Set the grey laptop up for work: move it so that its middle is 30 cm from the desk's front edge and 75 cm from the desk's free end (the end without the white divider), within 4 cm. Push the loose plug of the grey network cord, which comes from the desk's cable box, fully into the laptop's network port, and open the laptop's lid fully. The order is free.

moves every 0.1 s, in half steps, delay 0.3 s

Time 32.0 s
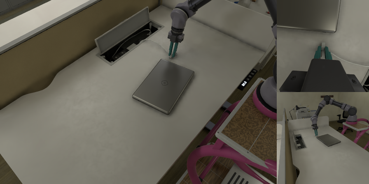C552 R547728495489598482415500553012e622601483

hold
hold
R497498494506500497500
R497496490509500495500
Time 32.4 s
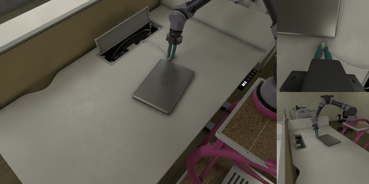C552 R545728493489598482415500553012e621601483

R494496487513500492500
R494496489513500492500
R494496487
R495496491
hold
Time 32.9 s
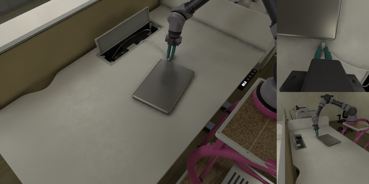C552 R544728491493599488415500553012e616597480

hold
hold
R499496496
R499494494
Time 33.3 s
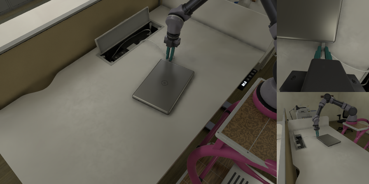C552 R543728490495599491415500553012e612595478

hold
R499496494
R497498494
R497498494
R499496494
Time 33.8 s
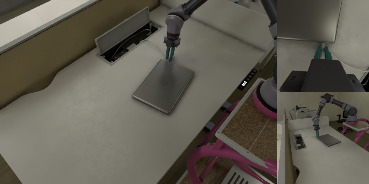C552 R543728489495599491415500553012e612595478

hold
hold
hold
R499496494
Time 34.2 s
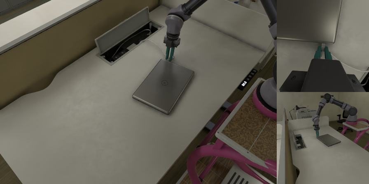C552 R543728489495599491415500553012e612595478

R499498494
R497498492
R497498490498500500500
R497498490496500503500
R496498488
R496498488496500503500
R496498488494500503500
hold
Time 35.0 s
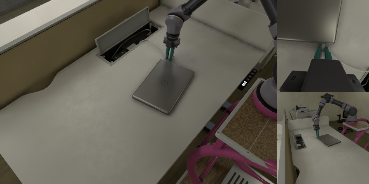C552 R543728489494599490415500553012e612595478

hold
R500496498500500500500
hold
hold
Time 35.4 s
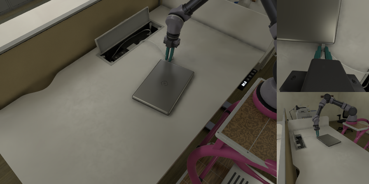C552 R542728488493599488415500553012e614596479

hold
R500496498500500500512
hold
hold
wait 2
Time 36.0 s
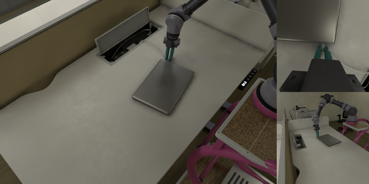C552 R542728488493599488415501553012e613597479

hold
R501498496502500500504
hold
R499496496500500500500
R499492496
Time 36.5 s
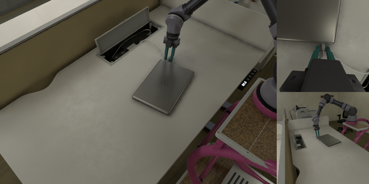C552 R542728488493599488415501553024e614596479

R499486494498500500510
R499476490
R500470484500500500510
R502472471500508500500
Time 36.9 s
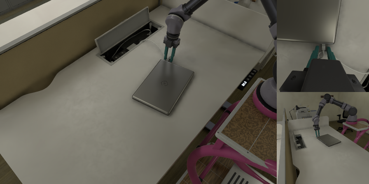C552 R542728488493599488415500553028e613596479

R502478461500518498524
R501488467497534494500
R500494484497550492500
R501496496495568493500
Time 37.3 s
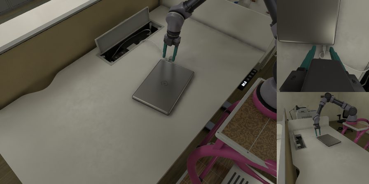C552 R542722484492599487418501557063e614590476

R500496498495580491500
R500498498494590489500
R499498496494594487500
R500496498494592489500e477486481
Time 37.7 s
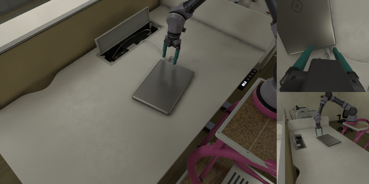C552 R542721481492599487448507585072e610586472

R500496498494586489500e480488485
R502496500495572491500e479490483
R500496498495558493500
R502498498497540494500
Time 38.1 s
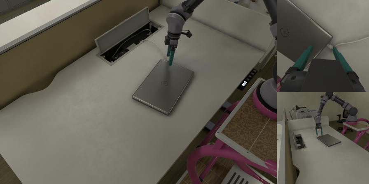C552 R542721481493599488514513598072e604583468

R500498498500522498500
R500498498500510500500
hold
hold
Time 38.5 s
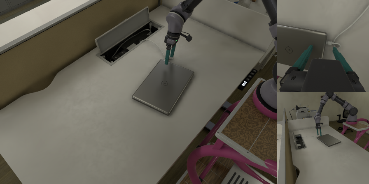C552 R542721481493599488550514585072e601581465

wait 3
R502498498
hold
hold
R500504498496500503500
R496510499495500505500
R496514499495498505500
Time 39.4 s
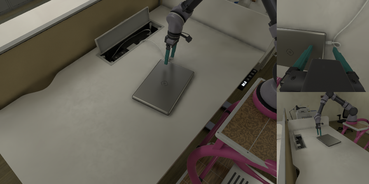C552 R542721481493599488552514584072e601581465

R495512497496498503500
R498508498
R496506499
R498506498
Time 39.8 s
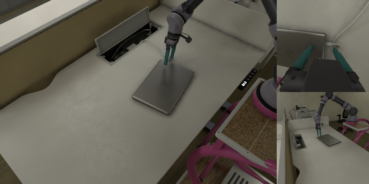C552 R541724481490598485551518584072e603584468

R500510498
R502510498
R502510498500500500496
R502514498
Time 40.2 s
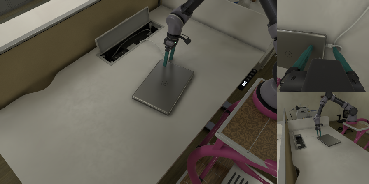C552 R541726481490598484551519584072e602587470

R501516496500500500492
R499516496
R499516494498500500487
R499518492496500503500
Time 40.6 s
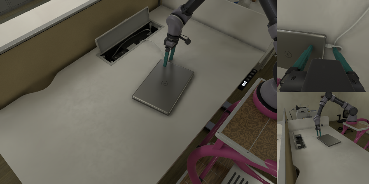C552 R541727481489598483551520584072e602587470

R496518488496500503493
R494518485
R491518481500500500492
R491520479496500503500
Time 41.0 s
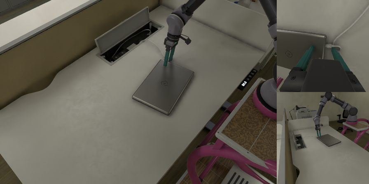C552 R541727481488597481551523583062e604588472

R491520481494500503493
R493520481
R491520481498498500491
R493522479496498503500
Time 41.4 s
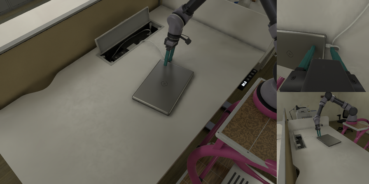C552 R540727481486597479552525582054e605589473

R495522481495498505500
hold
R495522483
R495522481496498501500
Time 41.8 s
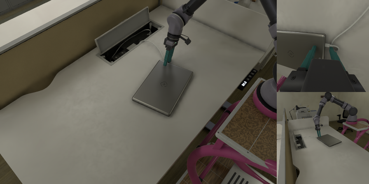C552 R539727480485596477551528581047e607590474

R495524481494498501500
R495524481494498501507
hold
hold
